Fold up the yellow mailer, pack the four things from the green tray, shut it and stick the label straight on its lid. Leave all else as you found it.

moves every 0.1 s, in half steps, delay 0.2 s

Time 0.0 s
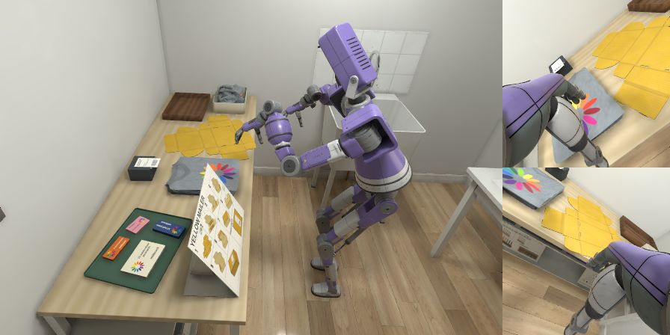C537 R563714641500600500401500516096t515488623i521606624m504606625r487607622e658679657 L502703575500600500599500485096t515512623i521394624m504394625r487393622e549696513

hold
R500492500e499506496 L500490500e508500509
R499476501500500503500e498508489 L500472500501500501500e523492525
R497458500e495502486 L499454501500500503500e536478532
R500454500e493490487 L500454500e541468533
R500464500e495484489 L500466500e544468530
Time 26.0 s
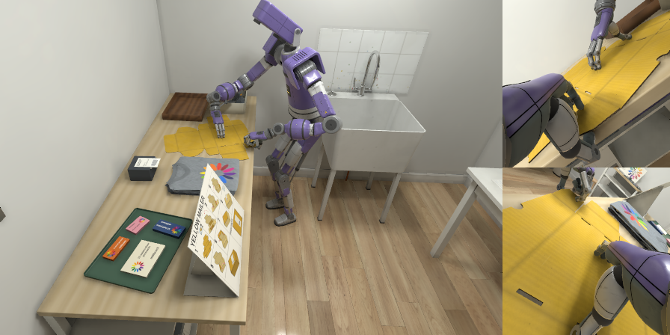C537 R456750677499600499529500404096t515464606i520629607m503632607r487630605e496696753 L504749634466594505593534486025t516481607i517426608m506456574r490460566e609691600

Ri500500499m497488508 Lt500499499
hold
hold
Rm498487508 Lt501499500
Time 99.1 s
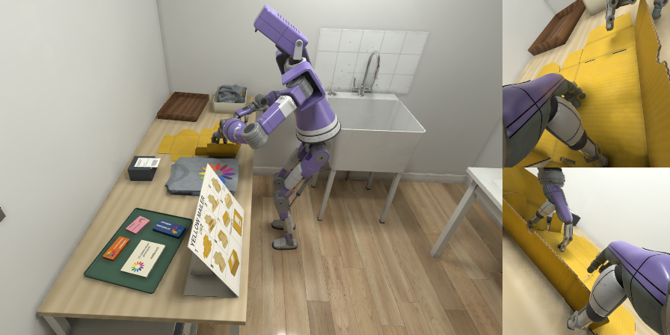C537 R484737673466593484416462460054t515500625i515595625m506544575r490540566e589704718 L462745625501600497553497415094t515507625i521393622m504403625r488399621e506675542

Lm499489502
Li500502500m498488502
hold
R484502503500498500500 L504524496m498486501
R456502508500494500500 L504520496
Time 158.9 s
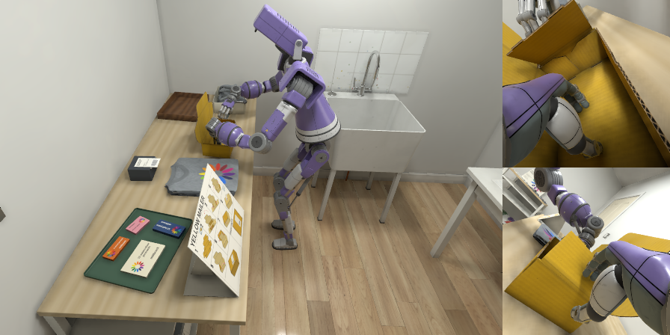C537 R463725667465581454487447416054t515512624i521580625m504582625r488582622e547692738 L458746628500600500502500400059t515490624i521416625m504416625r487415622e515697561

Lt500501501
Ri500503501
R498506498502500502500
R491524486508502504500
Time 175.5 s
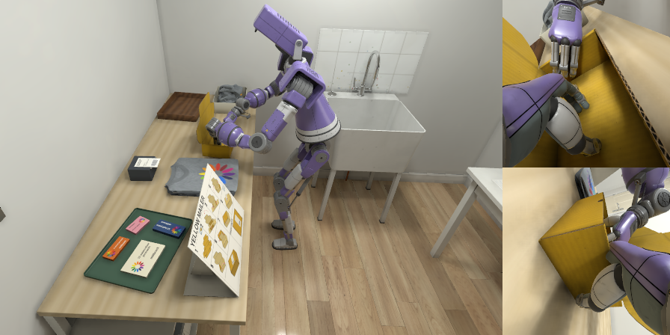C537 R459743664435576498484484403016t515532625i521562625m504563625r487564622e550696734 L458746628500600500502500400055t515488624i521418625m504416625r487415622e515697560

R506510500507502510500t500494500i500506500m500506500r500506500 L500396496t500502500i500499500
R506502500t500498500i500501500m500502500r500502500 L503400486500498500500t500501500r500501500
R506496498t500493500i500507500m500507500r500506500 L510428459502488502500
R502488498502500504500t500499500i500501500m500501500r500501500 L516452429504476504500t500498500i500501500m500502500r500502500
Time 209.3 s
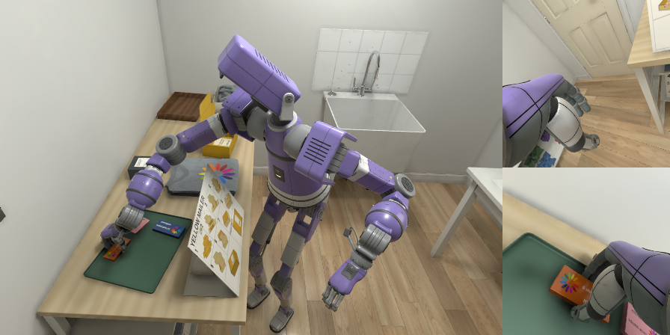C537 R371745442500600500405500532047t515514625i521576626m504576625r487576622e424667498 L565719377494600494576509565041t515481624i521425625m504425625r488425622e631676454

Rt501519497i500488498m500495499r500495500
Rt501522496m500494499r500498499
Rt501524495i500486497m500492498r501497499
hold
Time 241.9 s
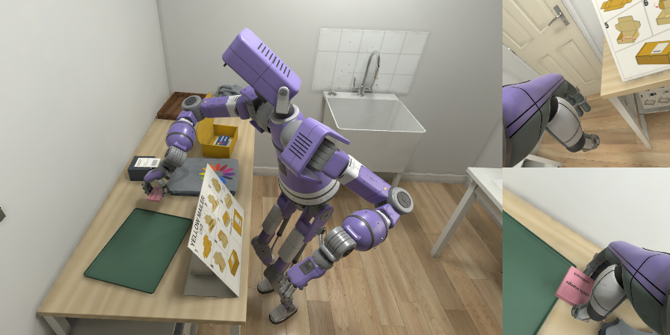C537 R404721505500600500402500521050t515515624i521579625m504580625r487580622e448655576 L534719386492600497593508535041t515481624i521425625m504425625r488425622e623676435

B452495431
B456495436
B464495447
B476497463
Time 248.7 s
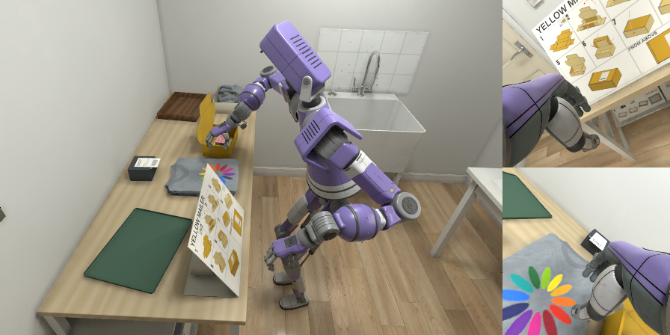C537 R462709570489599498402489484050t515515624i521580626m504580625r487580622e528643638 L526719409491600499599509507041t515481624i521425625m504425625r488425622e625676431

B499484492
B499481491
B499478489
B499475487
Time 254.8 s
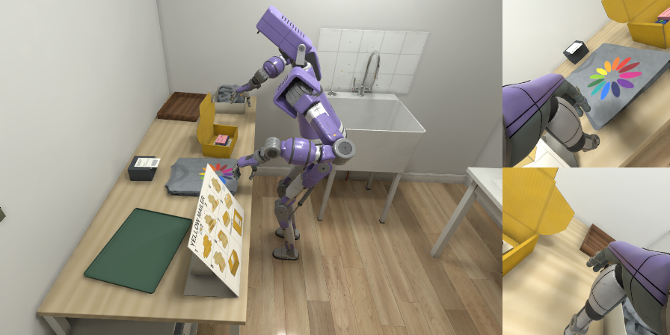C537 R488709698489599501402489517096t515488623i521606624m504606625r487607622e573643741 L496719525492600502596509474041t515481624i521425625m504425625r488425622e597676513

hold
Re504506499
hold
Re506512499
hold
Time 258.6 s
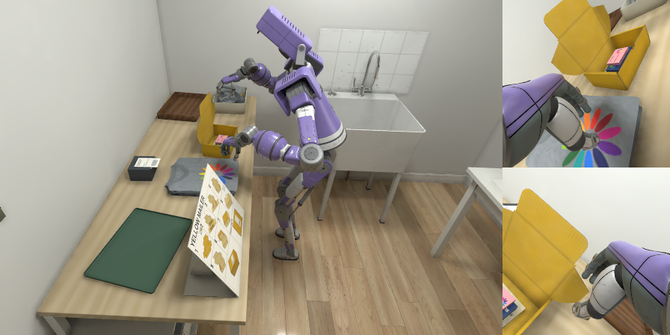C537 R464681668475597498403475493041t515519624i521575626m504575625r487576622e536686713 L477715565488599509563514424037t515479624i521428625m504427625r488427622e554673498

R452444435500506502500t500504499i500496499m500498499 L462496582503538506500t500495499i500502500
R444456437498506502500t501514498i500492499m500496499 L466500583503538506500t500501500i500499500
R431478441500506500500t500501500i500499500m500499500 L478508573504536510500
R426494446500506500500t500506499i500496499m500497500 L488512559505534515500
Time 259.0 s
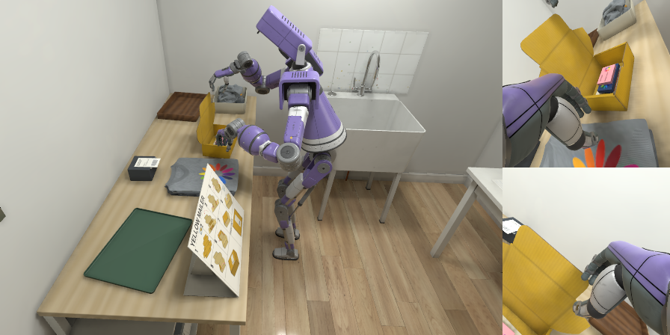C537 R454668654474597500403474497035t515522624i521571625m504572625r487572622e517679700 L470713582488599512540516410032t515476624i521429625m504428625r488427622e534679505

R449500466t499495501i500504501m500501501 L494520548505534519500
L497524543505532519500
R498500502 L502528544505532519500
R500500502498500502500i500501500 L501530542503532518500
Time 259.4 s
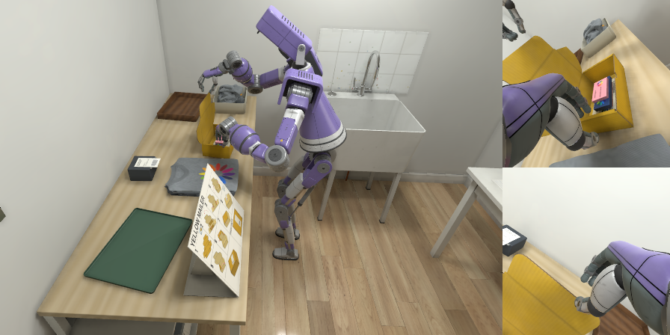C537 R442666645475597501403475501029t515526624i521569625m504571625r487572622e510675692 L467717594481597518515521403035t515478624i521428625m504428625r488427622e529686512

Rt500499500 L498536537503530518500
L496540533502526514500
L498528521501514508500
L499510508
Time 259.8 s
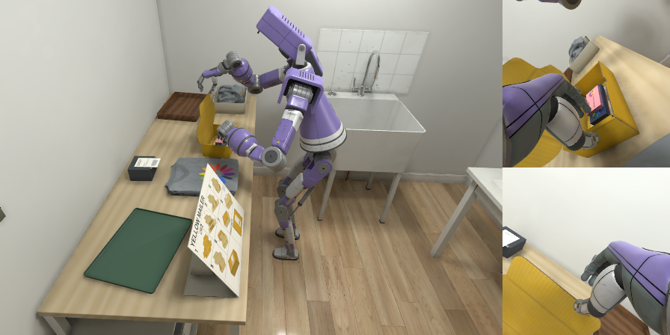C537 R442666645474597500403474501034t515523624i521571626m504571626r487572622e510676692 L467723602474593526490524403035t515478624i521428625m504428625r488427622e527691518

hold
hold
hold
hold
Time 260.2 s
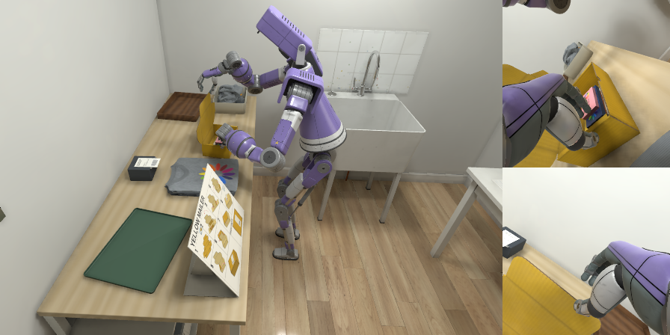C537 R442666645474597500403474501034t515523624i521571626m504571626r487572622e510676692 L466726604473592527486524404035t515478624i521428625m504428625r488427622e526692519

R498530500501500494500t500505500i500494500m500494500r500494500 L496514501t500499500r500502500
R498554500500500490500t500507500i500491500m500492500r500491500 L492530501t500493499i500504500m500502500r500504500
R498552500501500492500t500511500i500488500m500488500r500487500 L490538502t500497500m500504500
R500528500t500502499i500498499m500499499r500493500 L490534502t500495500i500503500m500501500r500504500
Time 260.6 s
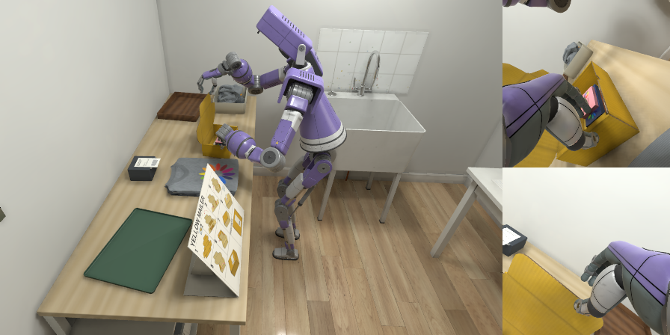C537 R442673645478598500402478501022t515528624i521565626m504565626r487565622e512678692 L465730604473592527486524404030t515474624i521430625m504429625r488430622e527693520

R500512500t501509498i500494498m500497499r500494499 L496520501t500501500m500501500
R502508500t500502500i500495500m500495500r500496499 Lt500495500i500506500m500506500r500505500
R502506500499500504500t500501501i500497501m500496501r500494500 L500500500t500497500i500509500m500511500r500505500
R502504500499500506500t500500501i500497500m500495500 Li500504500m500504500r500506500
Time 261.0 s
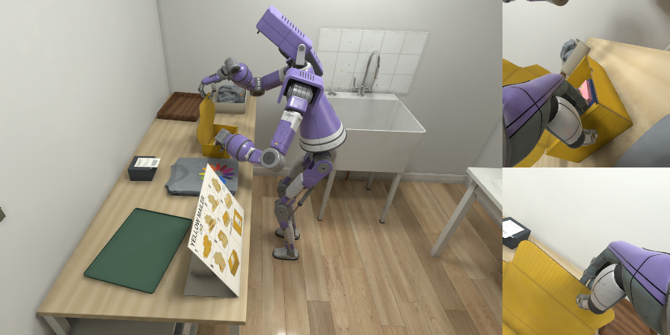C537 R442676646479598501402479501010t515535623i521559625m504561625r487558621e513680693 L464733605473592527486524404025t515473624i521433625m504432625r488433622e527694521

R504502499500500510500t500503501i500494500m500494500r500495500 Lt500497500i500505500m500505500r500506500
R508500499500500514500t500504500i500495500r500496500 Li500505500m500505500r500506500
R514504498500500522500t500505500i500495500m500494500 Lt500497500i500505500m500505500r500506500
R520504497499500531500i500498500 Lt500497500i500505500m500505500r500503500
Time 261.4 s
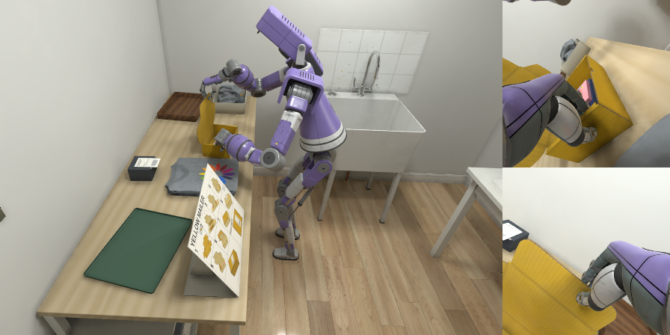C537 R443676645472596500404472501003t515536625i521554626m504554626r487552622e516682694 L464733605473592527486524404013t515469624i521441625m504440625r488441622e527694521

R526508495500500536500t501508497i499494497m500498498r500496500 Lt500501500i500505500m500505500r500500499
R526510497500500536500t501516494i499489495m501497497 Li500505500m500505500r500500499
R526512497500500536500t502521491i499485493m501495496e559536524 Lt500495499i500502499m500501499r500502499
R526514495500500536500r501495498e561534522 Lt501487497i500506497m500503498
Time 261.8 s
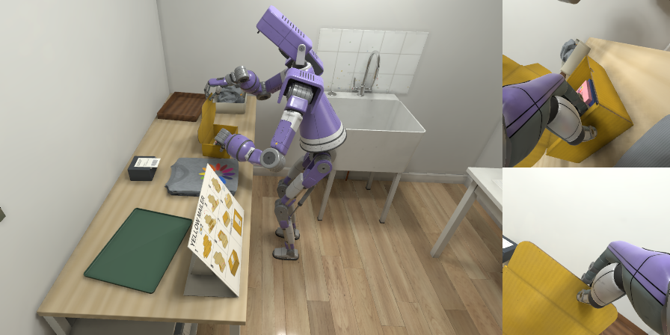C537 R447677645450586500414450501000t515538624i521554626m504552625r487549623e525690698 L464733605473592527486524404009t515469624i521446626m504445626r487441622e527694522

R526518495500500536500r502494497 Lt502479493i499509495m500505496r500503499
R526522495500500536500t501518493m500495498 Lt502479492i499511495m500506496r501504499
R524528496500500536500i496485494 Lt502479493m501507497r501504498
R522534496501500538500
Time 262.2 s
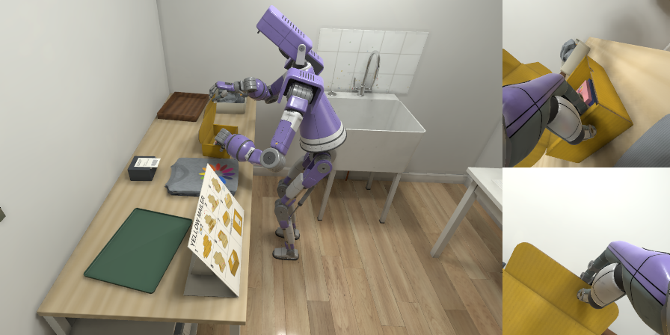C537 R451678644429570501430429501000t516539624i524553626m505551624r487549622e538697701 L464733605473592527486524404005t515466624i521447625m504445625r487442622e527694522

R518540497500500536500e575532497
R514544498500500536500e570530494 Li499511496
R512546500500500536500e565528487
R510546500500502535500e555524480
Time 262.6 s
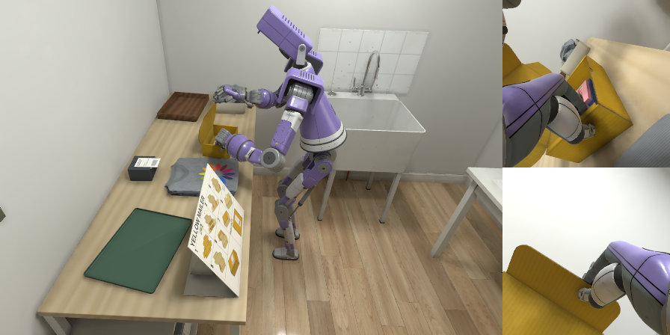C537 R456682643412548501452412500000t515540623i520553626m504552625r487550623e553703701 L464733605473592527486524404005t515466624i521447625m504445625r488442622e527694522

R508546499500502535500e541518481
R506544499500500535500
R502548500498500537500
R498548500498500537500i500488495r501493496
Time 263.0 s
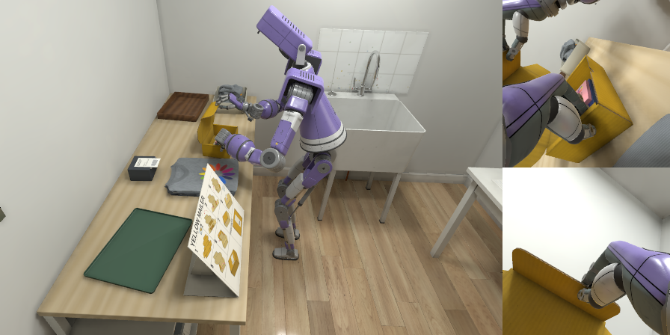C537 R458689643403525502475403500000t515539624i520552625m504552625r487550623e561707698 L464733605473592527486524404005t515466624i521447625m505445625r488442622e527694521

R494548501498500537500
R494546501500498535500
R494532501500498522500
Rt503521492i500491496m500496499
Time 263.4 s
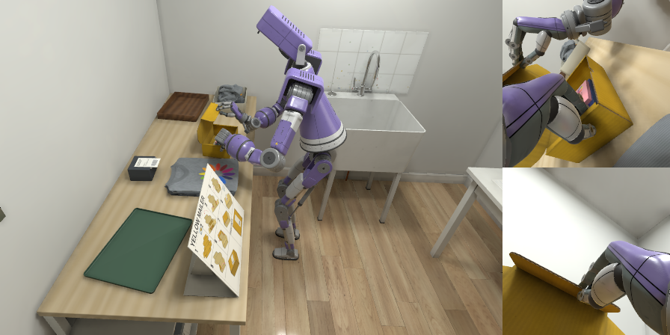C537 R458696643400498501502400499000t514537624i520550625m504551625r487551622e557708695 L464733605473593527486524404005t515466624i521447625m505445625r488442622e527694521

hold
hold
R502492500497500482500t502511496i499496498m500498499r501496498
R508478501498500466500t500501500i499500500m500500499r500499500
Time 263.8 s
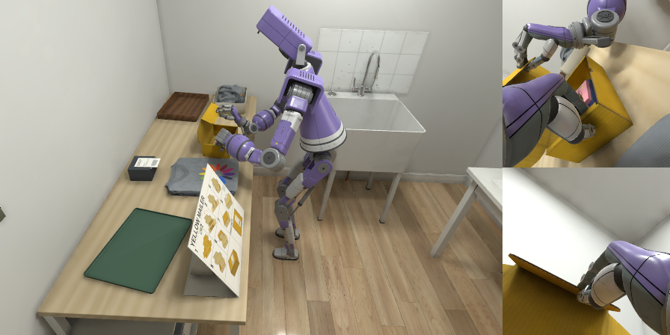C537 R458697643400493501507400499000t514537625i522550625m504552625r487551622e556708694 L464733605473593527486524404005t515466624i521447625m505445625r488442622e527694521

R513470502499498460500t500499500i499501500m500501500r500501500
R510468508499496460500t500499500i500501500m500502500r500502500
R505468517499492462500t500498499i500502499m500502500r500503500
R504466522500488464500t500497500i500502500m500503500r500503500
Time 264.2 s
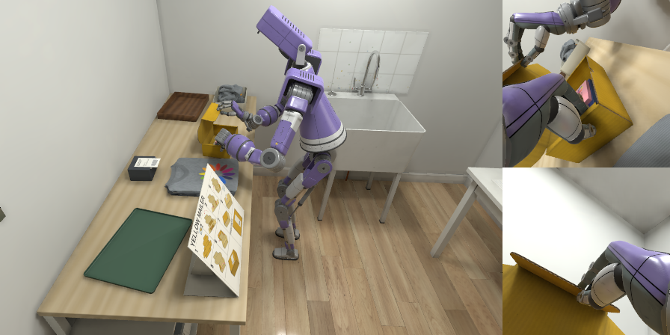C537 R460693643402519501481402499003t514535625i521552625m504553625r487552622e564708698 L464733605473592527486524404005t515466624i521447625m505445625r488442622e527694521

R502466524502486465500t500492500i500511500m500509500r501508499 Lt503480492
R502468524502486467500t500488500i500518499m500514500r501512499 Lt502484495i500508497m500505498r500503499
R500470535502484465500i500519499m500515501r501516500 Lt501495498i500503499m500502499r500501500
R498474545504482467500t501502500i500502500m500502500r500504500 Lt500501500i500499500m500499500r500499500
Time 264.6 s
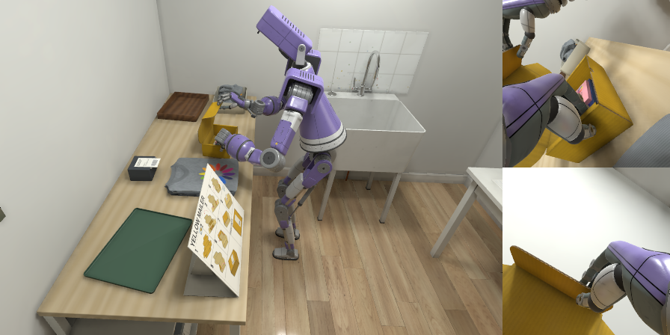C537 R460687648410543492458410496019t514528625i521563625m504562625r487560622e565702707 L464733605473592527486524404005t515466624i521447625m505445626r488442622e527694521

R496478558504480467500t501500500i500499501m500502500r500505500 Lt500501500i499499500m500499500r500499500
R495482564504478467500t500498500i500499501m500503500r500504500 L502496498
R494484568504478467500t500495500i500504500r500506500 L508468497t500500499i500499500m500499500r500499500
R493486566505478469500i500503500 L513438492500502502500t500502500i500498500m500498500r500497500
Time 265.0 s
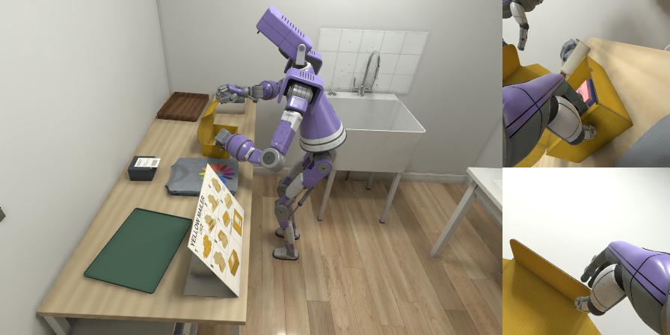C537 R460683658424563483439422486029t515525624i521569625m504569625r487569622e561682727 L464733604473592527486524404009t515468624i521445626m504443626r487441622e527694521

R494488558507480468500 L506424479497512507500t500508500i500489500m500491500r500492500
R493492550511482470500m500501500 L494426465496522513500t500503501i500494500m500496500r500497500
R491498542513482469500 L480432455495528515500t500506500i500491500m500492500r500494500
R490500538515482469500 L473434450493532517500t500507500i500491500m500491500r500492500
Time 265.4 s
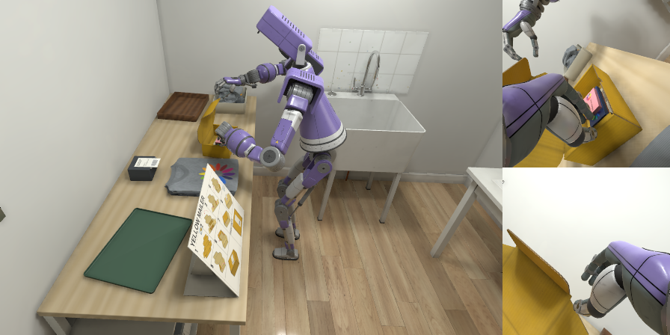C537 R460681670442578477427438472035t515522625i521572625m504572625r487573622e561658738 L465719601470591528478521405021t515473624i521437626m504437626r487435622e525688516

R490500536515482469500 L468444459495532517500t500506500
R490502534515482471500 L464454470499532516500t500503500r500496500
R491504532515482471500 L462468482501534516500
R494506525516480473500 L466476490503534516500
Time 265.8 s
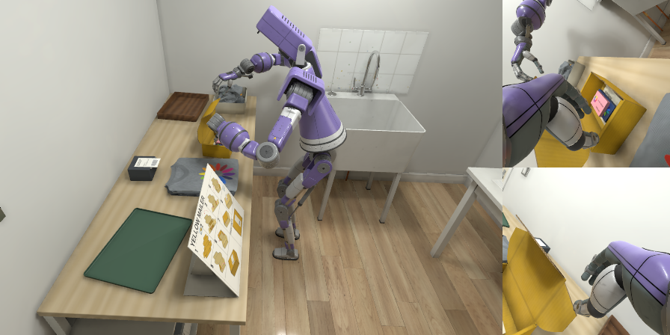C537 R458682678463591481420458456036t515522625i521572625m504572626r487573622e557647739 L459707592466588532454514412035t515479624i521429626m504428626r487427622e518682514

R499506518517474481500 L464480494505534515500
R502506512519468491500e475492494 L461480497505534515500
R502506510518468499500 L461482499504532513500
R502506510518466499500 L461480497505532515500
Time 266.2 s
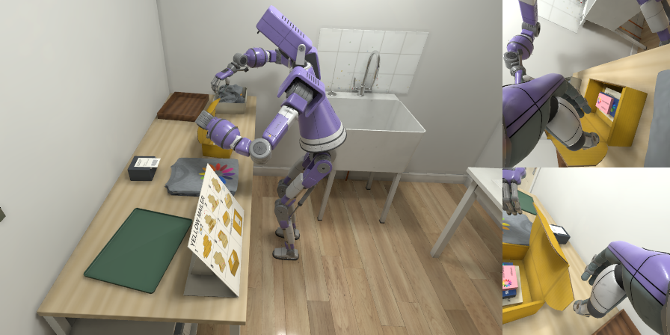C537 R458684683479597487425475439036t515522625i521572625m504572626r487573622e552646738 L451702591465583544433511427035t515479624i521428626m504428626r487428622e510680520

R503508508518466499500 L461480497505534515500
R503508506518466499500 L461482499505534515500
R501510506518468499500 L461482499505532515500
R501510504518466499500 L461482499502530514500
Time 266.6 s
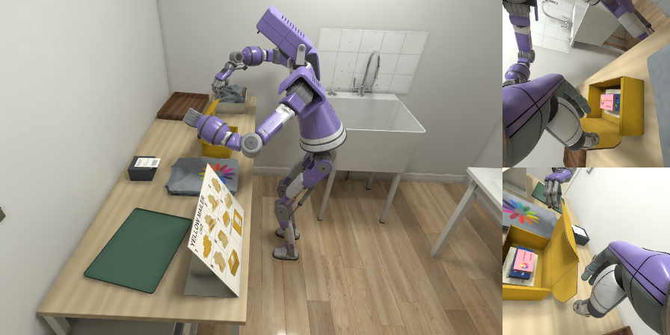C537 R459685685481598495442485420036t515522625i521572625m504572626r487573622e548646737 L443698591469577555416505446035t515479624i521428626m504428626r487428622e501677528

R501510504516468501500 L475488498502520510500
R500510502513468504500
R500510502508466511500
R500508502500466514500
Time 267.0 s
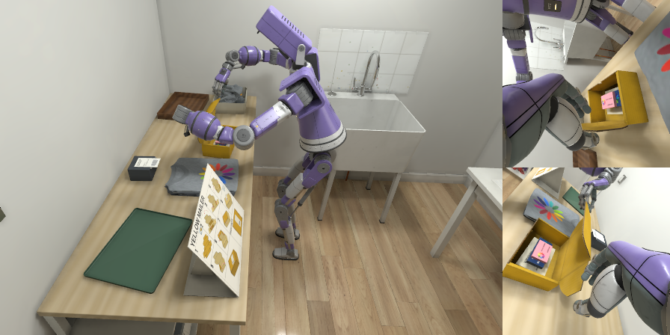C537 R459687686481598502463494407036t515522625i521572625m504572626r487573622e543647735 L438695591472574561409500459035t515479624i521428626m504428626r487428622e494673533

R500508502497468517500
R498508500497468519500e502506500
R498510500499466518500
R498510500499466516500
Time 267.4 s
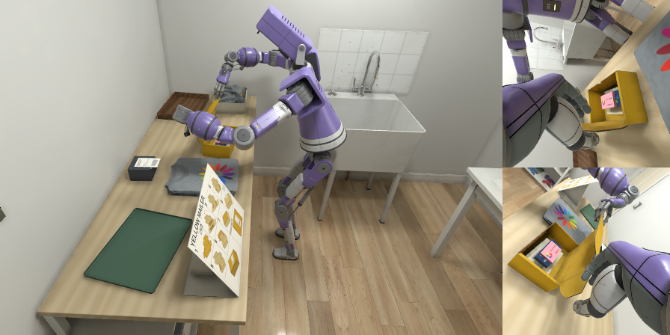C537 R459689686470595495487491401036t515522625i521572625m504572626r487573622e543649734 L438695591472574561409500459035t515479624i521428626m504428626r487428622e495673533

R498512498497466517500
R495510497497466517500
R498510498497466517500
R496510499499466518500
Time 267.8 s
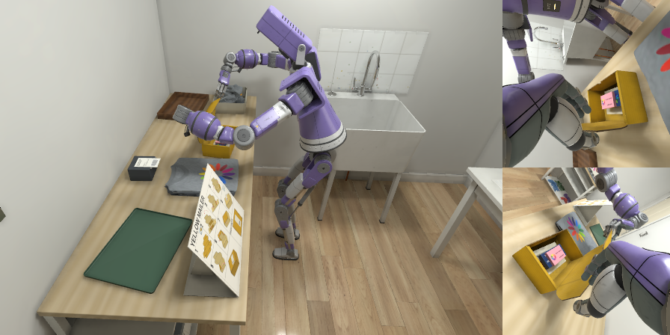C537 R458691685461591485512489401036t515522625i521572625m504572626r487573622e541651733 L438695591472574561409500458035t515479624i521428626m504428626r487428622e495673533

R496510499499468518500
R496510499497466517500
R496510499497466517500
R496512499499468516500
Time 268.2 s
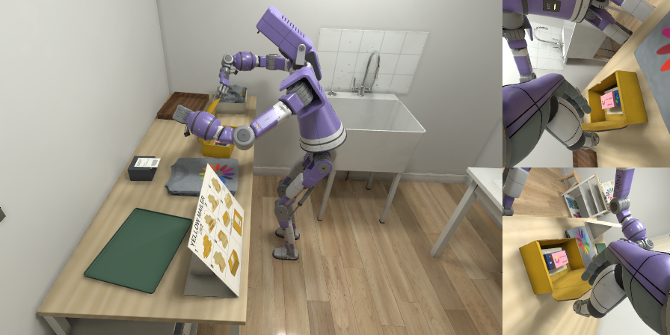C537 R457692684454585473537491408036t515522625i521572625m504572626r487573622e538655731 L438695591472574561409500458035t515479624i521428626m504428626r487428622e495673533

R494510499499468518500e478504488
R494510499499468516500
R494510499497466517500
R496510499499468516500
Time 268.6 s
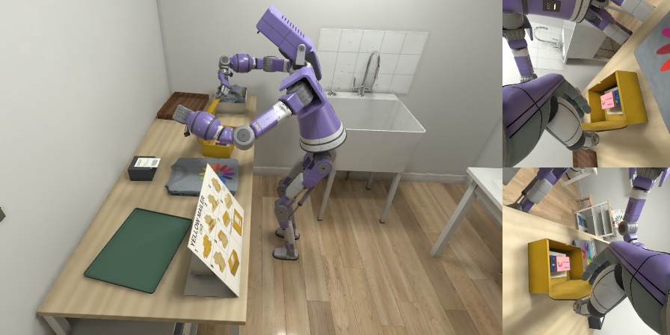C537 R456694684452578461559496419036t515522625i521572625m504572626r487573622e533656728 L438695591472574561409500458035t515479624i521428626m504428626r487428622e495673533

R498506498500480510500
hold
hold
hold
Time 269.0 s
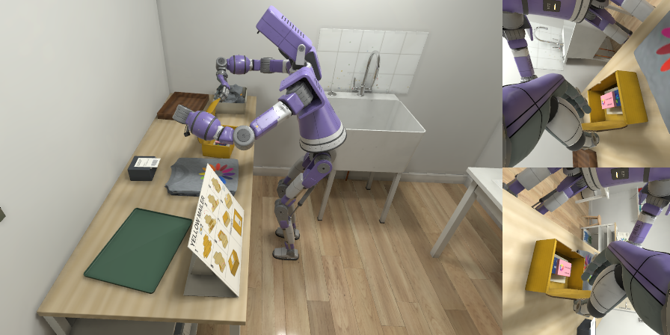C537 R455695683453574453570500429036t515522625i521572625m504572626r487573622e530658726 L438695591472574561409500458035t515479624i521428626m504428626r487428622e495673533

R487524486t500503500i500499500m500499500r500497500 L493522517t500496499i500502499m500502499r500503500
R475542472t501510498i500495499m500497499r500494500 L487544533t501490499i500505499m500504499r500507500
R476544470500500500500t500505500i500495500m500495500r500495500 L490544534t500495500i500505500m500506500r500505500
R484526480t500504500i500493500m500492500r500495500 L496526521500498500500t500497500i500506500r500506500
R496514490500502500500t499501501i500497501m500496501r500495500 L501512508500496500500t499498500i500503500m500505500r500506500
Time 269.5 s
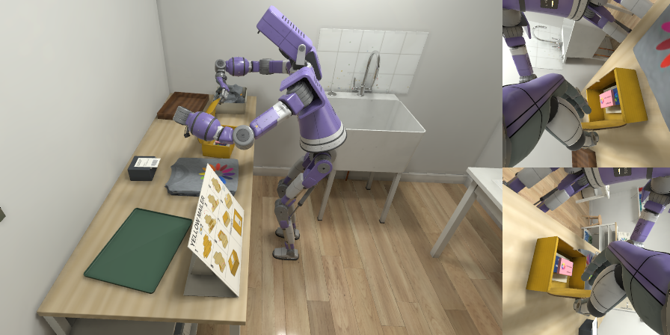C537 R451701679453574453570500429026t516528624i521568625m504570625r487568622e526661722 L436702596472574561409500459025t516472624i521432625m504432625r487433622e494675537

R501504496500504500500t500505500i500494500m500494500r500495500 L504504501500496500500t500495500i500506500m500506499r500506500
R502500500i500495500m500494500r500494500 L502500500500496500500t500491501i500504501m500505500r500506500
R502500500500504500500t500502500i500494500r500494500 L502500502t500502500i500504500m500505500r500501499
R504500499500504500500t500498500i500495500m500494500r500500499 L504500501500496500500t500504500i500505500m500504500
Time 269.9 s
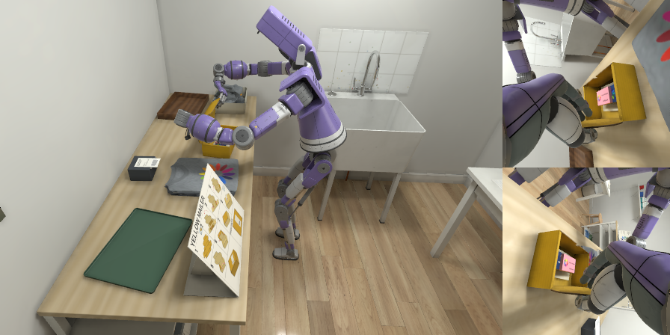C537 R451703678452574454569500428018t515530624i521563626m504563626r487563622e527661722 L437703597471574560410500457017t515470624i521437625m504438625r487438622e494677537

R506500497500506500500i500494500m500494500r500501499 L506500501500494500500i500506500m500505500
R506500497500508500500i500494500m500494500 L506500499500492500500m500505500
R508498497500510500500i500494500m500494500 L508500501500490500500i500506500m500505500
R513500494500514500500t501508499i500497499m500498499e528494519 L514500502500486500500i500506500m500505500
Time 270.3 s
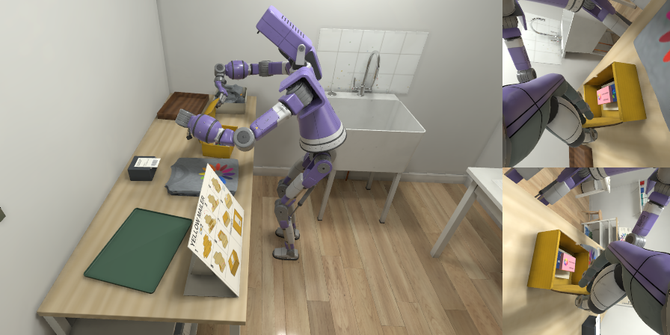C537 R452703677450575456567500425013t515528625i521556626m504556626r487562621e529662723 L438703597469574559411500454015t515473625i521443626m504443625r487438621e496678535

R518500489500518500500t502518495i499493496m501496497r500498500 L521500504500480500500t501493499i500503499m500501500
R523500482500526500500t503527491i499490494m501494496r501497499 L526500510500474500500t502483496i500506496m500502498r500501500
R528502475500534500500t502525491i499491495m501491495 L533502513500468500500t502481496i500507497m500503498
R527500471498536500500i500493497m500489495r500496499 L533500516500464500500t501488497i500504498
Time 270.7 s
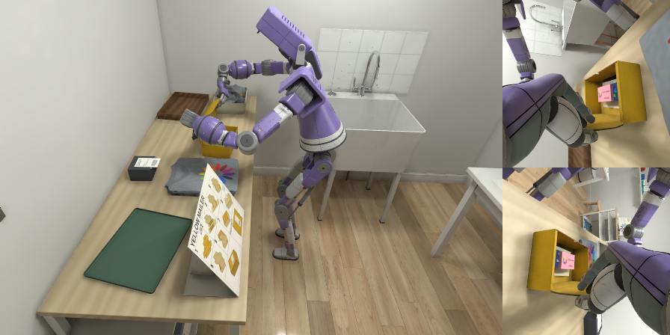C537 R454703676446575462558500418004t516533624i520548623m504556626r487562621e536661728 L440703597462575555418499443009t515472625i521450625m504447625r487438621e502681530

R523500470498536500500t501520493i500492497r500499500 L532500521502462500500t500489497i499503499m500506497r500501500
R517500469498538502500i499490496r500499500 L527502526502462500500t500488496i499505498m500506497r500502500e540512471
R515502469500538502500t501520492i498489495m501491496r500499500 L525502526502464502500t500485495i499507497
R512504465500536502500i499488495 L523504528502466502500t500483494i500508496r500502499
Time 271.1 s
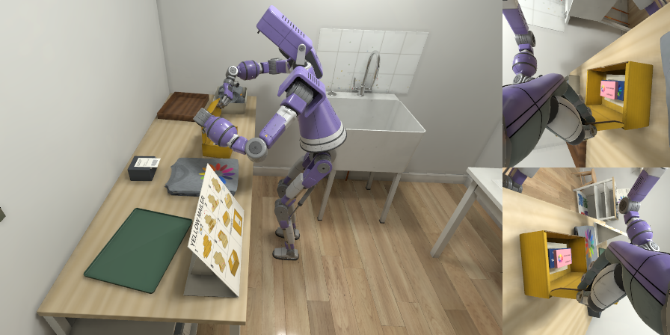C537 R460703670436574480531501405000t516536623i521548623m504552625r488559621e546659733 L447703601447575541438499421000t516466624i520453623m504449624r487440621e511685523

R510504464498536502500 L522504531503464504500t500481493i499510495m500504498r500503499
R507506460499536504500 L520506535503464506500t501480492i499511494
R507508458497534509500t501521492i500487494m500495498r500499500e495508497 L521508537506466509500t501479492i499513494m501505498
R516518467497526519500 L527516526507474517500i501514494
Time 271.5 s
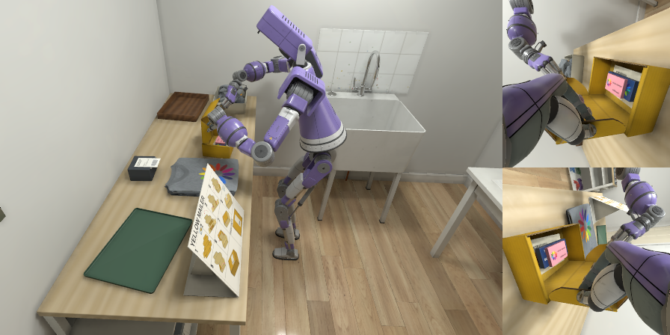C537 R462704665432573495508501400000t516536623i520548624m504550624r488557620e548658734 L451704605438573528458499409000t516465623i519452623m504451623r487443620e517688521

R527528479499518529500 L534526510509484527500t500480493i500515493m501503499
R533536490502510534500 L536534500510490533500
R533542492504508536500 L533540494508494535500
R532546494505508538500t497522491m500498498r500499500 L531546492509494537500
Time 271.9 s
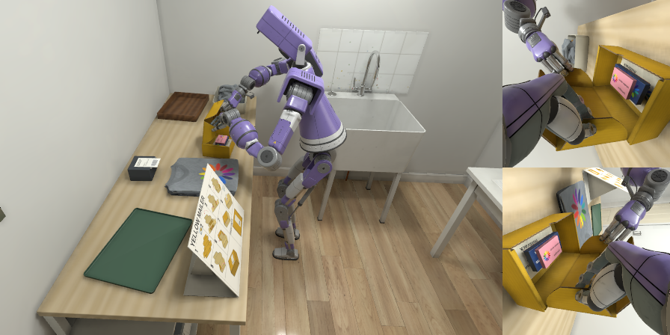C537 R466706659422562506491499400000t518536624i524548624m504548624r488557620e554666734 L457707609425562521473500404000t516464623i520452624m505452623r487444620e530694520

R528546497505506538500 L527546493509494537500
R524548500507506537500 L525548492506496535500i499516492
R520546500507504537500 L519550491506496535500
R516550501507504537500 L515554491507496537500
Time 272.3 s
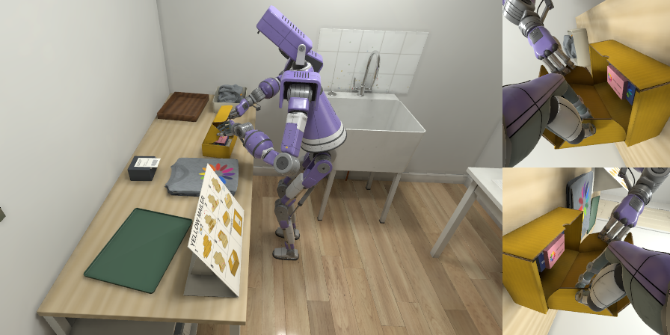C537 R472713657409539511488499401000t518536624i525548624m504549623r488556620e570682728 L463713608411539521477501403000t516464624i520452624m505451624r487444620e548698518

R515550505508504533500i495486492m500498499r500499500 L513552494506498533500
R511538506506504521500 L507538495502500520500
L501522496m499502499
L498512498
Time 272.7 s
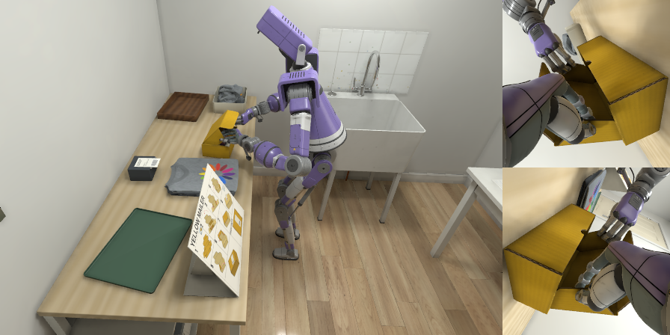C537 R475722657402516513487499401000t517536623i522548624m504549624r488555620e589698711 L466721607404515521479501402000t515465624i522453624m505451624r487444620e555699519

Rt500520492m501497499r500499500
hold
R498502502
Rt500516494i500487493m500497499
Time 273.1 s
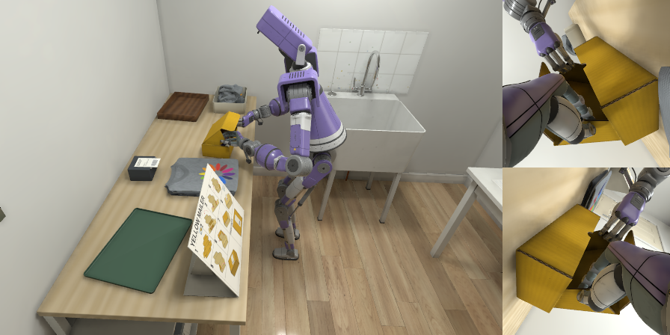C537 R475722658402514514486500401000t515537623i519549624m504550624r488554620e589699709 L466722607403514522478501402000t515465624i522453624m504451624r487444620e556699519

Rt500506498i500495498m500499500
R500500500t500499500i499501500m500501500r500501500 L498508498498500500500
Rm500502500r500502500
R500500500t500499500i500502500m500502500r500503500 Lt500480492i497516491m501501500
